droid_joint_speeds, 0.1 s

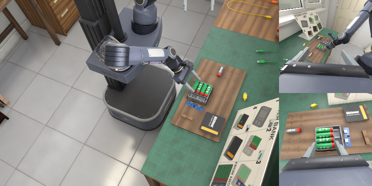R joints 18 37 36 126 64 -44 105, 494 -141 50, 63 0 -77, 0 -100 0, 64. L joints -10 -3 -12 116 52 57 80, 407 101 301, 33 -85 -42, -92 -38 4, 110. Torso joints 428. Base. Camera 750 -835 1270, -34 38 -86, 87 46 -15

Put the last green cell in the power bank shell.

[0.00, 0.00, 0.00, 0.01, -0.02, -0.01, 0.02, 0.28, 0.00, 0.00, 0.00, 0.00, 0.00, 0.00, 0.00, 0.00, 0.000, 0.000, 0.000, 0.00]
